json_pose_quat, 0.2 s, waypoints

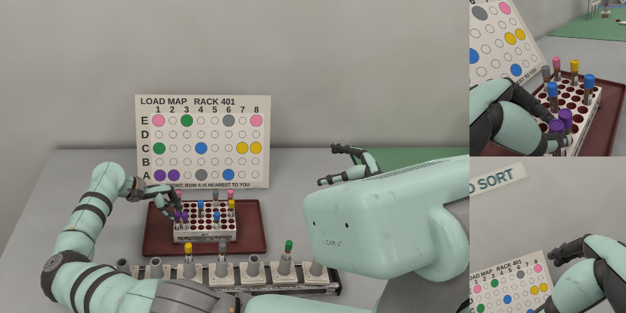R 412 46 392, 30 88 -37, 95 -26 16, 81, tips 13 -10 103, 18 89 104, 3 90 105. L 474 393 105, -24 -57 -79, -92 40 -1, 4, tips 13 -28 105, 13 -51 105, 6 -38 53. Camera -219 154 883, 78 10 -62, 17 -98 5
{"right": {"position": [0.412, 0.046, 0.392], "rotation": [0.288, -0.628, -0.537, -0.484], "gripper": 0.081, "thumb": [0.013, -0.010, 0.103], "index": [0.018, 0.089, 0.104], "middle": [0.003, 0.090, 0.105]}, "left": {"position": [0.474, 0.393, 0.105], "rotation": [0.272, 0.518, -0.791, 0.181], "gripper": 0.004, "thumb": [0.013, -0.028, 0.105], "index": [0.013, -0.051, 0.105], "middle": [0.006, -0.038, 0.053]}}

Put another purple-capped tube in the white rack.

{"right": {"rotation": [0.288, -0.628, -0.537, -0.485]}, "left": {"position": [0.474, 0.393, 0.103], "gripper": 0.005, "thumb": [0.013, -0.027, 0.105], "index": [0.013, -0.052, 0.105]}}
